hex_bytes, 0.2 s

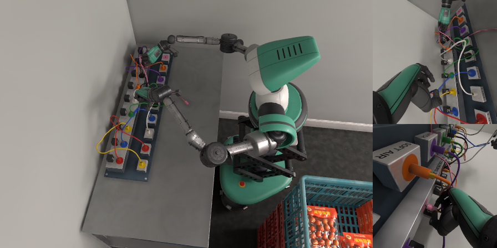R -296 1323 1251, -88 44 19, -21 1 -98, 1, tips 17 36 105, 18 58 108, 7 45 63, -10 43 56, -22 42 51. L -227 1160 810, -39 90 -17, 41 1 -91, 11, tips 17 -29 106, 18 -65 108, 6 -44 74, -10 -40 66, -21 -39 59. Base. Camera 1412, -2 86 52, 100 2 0

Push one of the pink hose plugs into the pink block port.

82C8017E17E87FA835FFF800800800800800800800800800800800800800800800800800800800800800E21800800800800800800800800800800800800800800800800800800
